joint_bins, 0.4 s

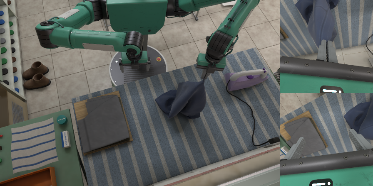R joints 121 22 -91 97 -60 96 -103, 501 -29 1160, 0 0 -100, 0 100 0, 110. L joints -30 137 46 98 125 -81 27, 571 287 1185, 17 -4 -98, 21 98 0, 3. Torso joints 565. Base. Camera 987 -28 2037, -38 2 -93, 6 100 -1

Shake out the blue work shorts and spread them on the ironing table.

122 130 124 137 122 120 132 255 128 128 128 128 128 128 128 7 149 128 128 128
